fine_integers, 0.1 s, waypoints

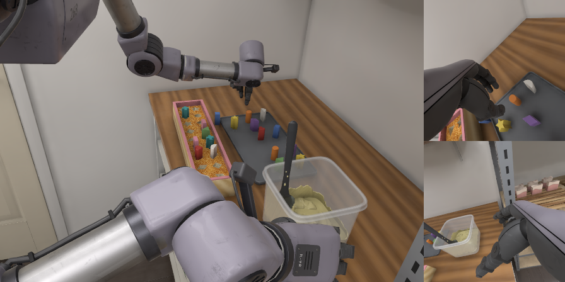R 394 -232 297, 4 73 -68, 99 -12 -7, 96, tips 15 -12 123, 26 105 124, 5 106 125, -16 106 122, -40 102 103. L 421 554 107, 0 0 -100, 6 -100 0, 36, tips 15 -21 124, 23 -72 125, 5 -73 125, -11 -40 66, -27 -38 59. Base. Camera 255 -588 698, 4 83 -56, 100 -3 3
39364,-23200,29698,-18600,-15912,-7405,9600,1506,-1207,12306,2592,10542,12444,500,10633,12532,-1610,10619,12174,-3972,10203,10318,42141,55417,10740,31389,882,-77,3624,1542,-2127,12436,2277,-7232,12501,500,-7270,12481,-1134,-4041,6572,-2705,-3761,5931,0,0,0

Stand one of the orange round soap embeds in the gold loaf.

39303,-23266,29610,-18634,-16037,-7354,9600,1499,-1201,12307,2592,10539,12445,500,10631,12533,-1610,10615,12175,-3972,10200,10320,43952,55764,7140,31413,632,14,3678,1521,-2127,12437,2265,-7237,12498,500,-7206,12480,-1154,-4058,6560,-2728,-3755,5940,-22,-6,2
